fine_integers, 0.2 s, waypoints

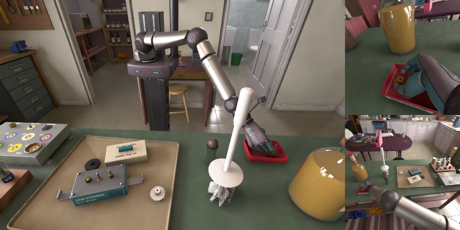R 474 685 37, -8 72 -69, 99 11 0, 20, tips 15 22 124, 15 69 125, 7 44 64, -10 42 58, -22 40 52. Base. Camera 1028 398 536, -80 -19 -57, -22 97 -2
47367,68532,3714,-16335,-18259,-6952,1990,1526,2197,12392,1495,6936,12519,693,4438,6445,-1010,4215,5784,-2189,4043,5216,0,0,0

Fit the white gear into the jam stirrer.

47463,68427,7001,-16337,-18264,-6946,2223,1539,2137,12435,1554,7243,12565,593,4438,7045,-1010,3915,6184,-2089,3843,5616,-6,-22,0
